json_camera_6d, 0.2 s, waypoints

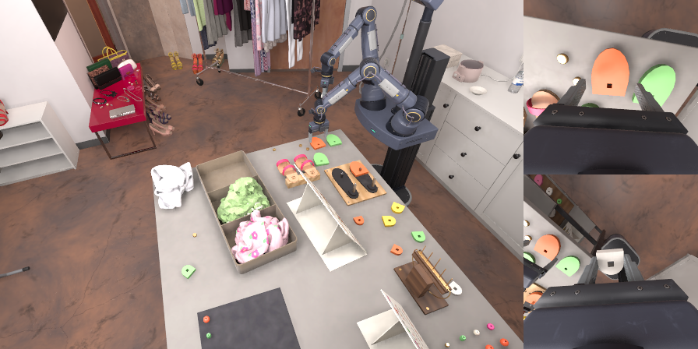R 398 -508 1912, 6 70 71, 35 -68 64, 46. L 343 -223 1853, 7 70 71, 93 -31 22, 91. Base. Camera 1241, -7 -70 -71
{"right": {"position": [0.398, -0.508, 1.912], "rotation": [-0.935, -0.207, 0.287, 0.348, -0.685, 0.640], "gripper": 0.046}, "left": {"position": [0.343, -0.223, 1.853], "rotation": [-0.369, -0.647, 0.667, 0.927, -0.307, 0.215], "gripper": 0.091}, "base": [0.000, 0.000, 0.000]}

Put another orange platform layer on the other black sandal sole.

{"right": {"position": [0.398, -0.508, 1.912], "rotation": [-0.935, -0.207, 0.287, 0.348, -0.685, 0.640], "gripper": 0.036}, "left": {"position": [0.344, -0.208, 1.865], "rotation": [-0.369, -0.647, 0.667, 0.927, -0.307, 0.216], "gripper": 0.091}, "base": [0.000, 0.000, 0.000]}
